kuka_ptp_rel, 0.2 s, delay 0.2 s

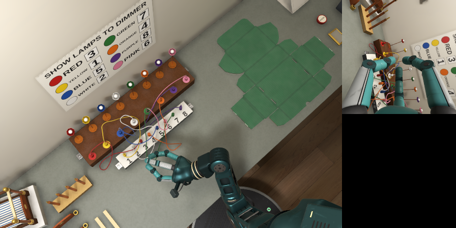R joints 35 7 135 62 -108 26, 507 -70 986, 98 13 -18, 21 -78 59, 20, tips 0 -18 152, 15 9 152, -16 10 152. Torso joints 588. Base. Camera 352 89 2211, 13 -27 -96, -91 -41 0

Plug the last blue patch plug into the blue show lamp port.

PTP_REL {A1 1.08, A2 -2.43, A3 1.96, A4 0.61, A5 -0.50, A6 -0.69}
